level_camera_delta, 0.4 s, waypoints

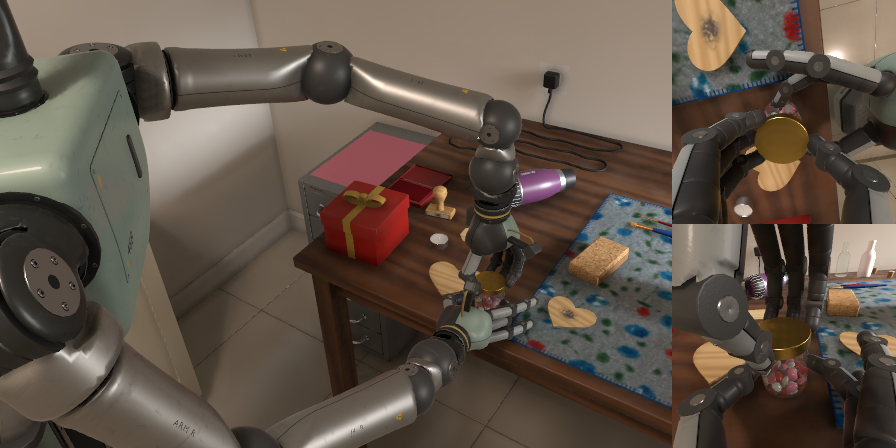R 182 841 881, 51 25 82, 85 0 -53, 42, tips 0 -31 144, 23 80 145, 0 28 147, -23 80 145. L 187 803 892, 0 100 0, -82 0 -57, 49, tips 0 32 144, 23 -27 146, 0 -35 147, -23 -25 145. Camera 879, -7 59 81, 99 11 0

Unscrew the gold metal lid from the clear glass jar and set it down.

R500500500500500500485t500527491i500500500m500457479r500500500 L500498499500500500486t500471490i500512497m500522495r500510497
